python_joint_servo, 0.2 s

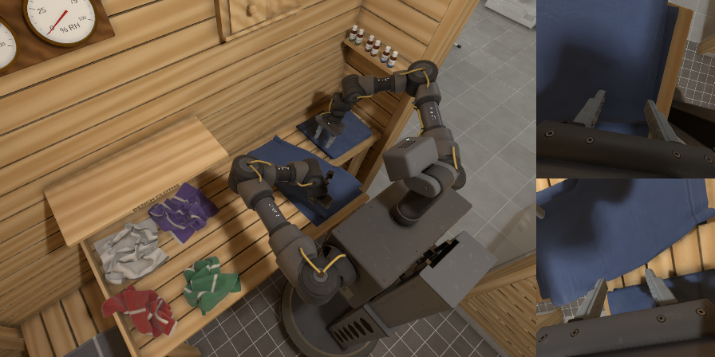R joints 106 41 -117 101 -57 17 -120, 535 -252 133, 0 30 -96, 100 2 0, 60. L joints 89 -2 -108 118 -55 -19 -64, 335 -81 58, 1 -37 -93, -100 -2 0, 62. Torso joints 719. Base. Camera 3 487 1189, 41 -34 -85, -61 -80 2
right.servo_j([1.845, 0.724, -2.039, 1.761, -0.990, 0.304, -2.094])
right.gripper.move(0.060)
left.servo_j([1.556, -0.034, -1.878, 2.067, -0.966, -0.336, -1.121])
left.gripper.move(0.062)
torso.move(0.719)
base.move(0.000, 0.000, 0.000)

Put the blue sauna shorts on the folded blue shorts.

right.servo_j([1.833, 0.681, -2.047, 1.826, -1.019, 0.216, -2.006])
right.gripper.move(0.063)
left.servo_j([1.564, 0.069, -1.865, 2.033, -0.930, -0.273, -1.259])
